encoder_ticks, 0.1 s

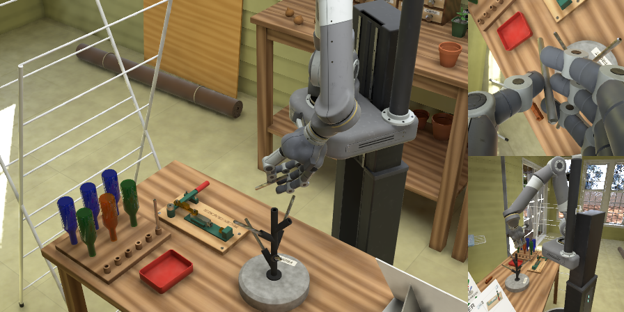R joints -41 10 21 132 -58 68 -97, 338 223 371, 35 -39 -85, -90 12 -42, 4, tips 0 -13 175, 30 3 176, 0 14 179, -30 5 176. Torso joints 870. Base. Camera 925 1433 1388, -30 -76 -58, -92 38 -3
1580,2160,2289,3552,1386,2821,944,4,0,-13,175,30,3,176,0,14,179,-30,5,176,870,0,0,2048

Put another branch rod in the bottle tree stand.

1567,2157,2314,3547,1398,2833,854,0,0,-7,172,30,4,176,0,2,174,-30,6,176,870,0,0,2048
